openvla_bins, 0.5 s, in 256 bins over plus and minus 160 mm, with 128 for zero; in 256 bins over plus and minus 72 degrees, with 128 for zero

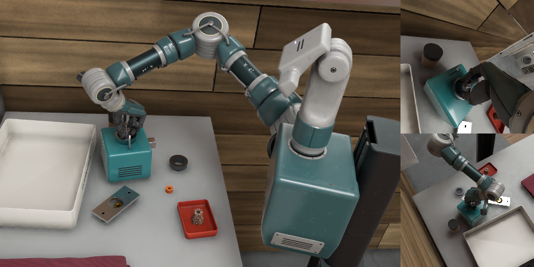R -213 -6 1345, -10 81 58, 69 -36 62, 15, tips 13 29 124, 24 60 124, 5 58 123, -10 43 56, -22 42 51. Base. Camera 953, 11 -80 -59

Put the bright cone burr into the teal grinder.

128 124 126 128 128 128 56 122 102 137 130 142 132 128 136 130 128 128 128 128 128 128 128 128 128
